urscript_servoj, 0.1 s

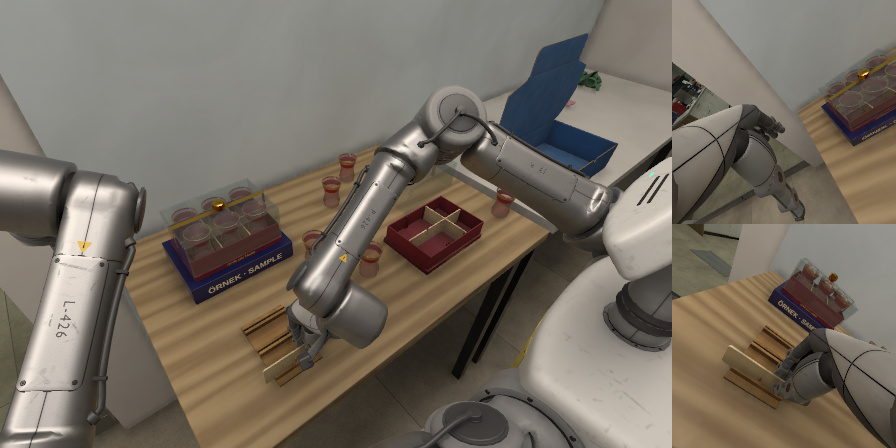R joints 122 5 -92 93 -99 78 -61, 427 218 46, 1 0 -100, 100 -5 1, 0, tips 17 42 134, 25 58 135, 7 57 136, -11 43 71. L joints 61 85 -27 106 82 -88 35, 622 462 275, 0 0 -100, -100 0 0, 104, tips 9 10 133, 25 -112 135, 6 -113 135, -11 -113 131. Torso joints 597. Base. Camera 99 445 700, 56 -50 -66, -66 -75 2
servoj([2.1374, 0.0927, -1.6115, 1.6283, -1.7309, 1.3572, -1.0701]) # right
rq_move(255) # right
set_thumb([0.017, 0.042, 0.134]) # right
set_index([0.025, 0.058, 0.135]) # right
set_middle([0.007, 0.057, 0.136]) # right
set_ring([-0.011, 0.043, 0.071]) # right
servoj([1.0665, 1.4843, -0.4626, 1.8453, 1.4340, -1.5343, 0.6124]) # left
rq_move(0) # left
set_thumb([0.009, 0.010, 0.133]) # left
set_index([0.025, -0.112, 0.135]) # left
set_middle([0.006, -0.113, 0.135]) # left
set_ring([-0.011, -0.113, 0.131]) # left
set_torso([0.597])
set_base([0.000, 0.000, 0.0000])

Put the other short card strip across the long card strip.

rq_move(254) # right
set_thumb([0.019, 0.060, 0.127]) # right
set_index([0.023, 0.051, 0.132]) # right
set_middle([0.006, 0.048, 0.132]) # right
set_ring([-0.011, 0.043, 0.068]) # right
set_base([0.000, 0.000, 0.0004])
